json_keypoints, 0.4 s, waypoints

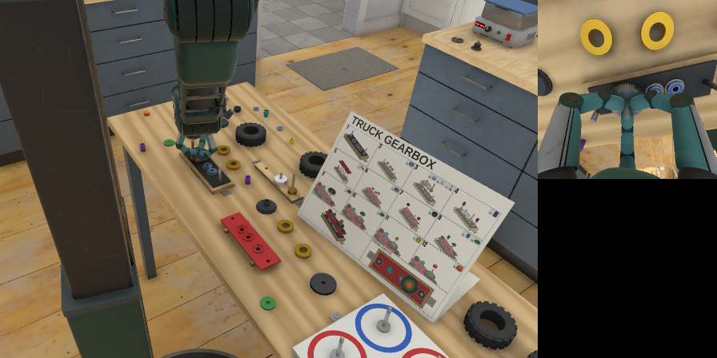R 159 503 37, 0 0 -100, -48 -87 0, 10, tips 0 -14 136, 12 7 136, -11 6 136. Base. Camera -57 -584 836, 29 72 -63, 94 -33 5
{"arm": {"points": [159.4, 503.0, 157.5, 166.8, 516.3, 37.5, 152.1, 489.8, 37.5], "thumb": [0.0, -14.0, 135.8], "index": [11.8, 6.8, 136.0], "middle": [-11.0, 6.4, 136.0]}, "base": [0.0, 0.0, 0.000]}

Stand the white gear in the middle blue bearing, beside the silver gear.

{"arm": {"points": [168.2, 497.7, 218.3, 177.4, 513.1, 98.2, 158.7, 481.4, 98.4], "thumb": [0.0, -16.9, 135.7], "index": [14.2, 7.9, 136.1], "middle": [-14.3, 8.4, 136.0]}}
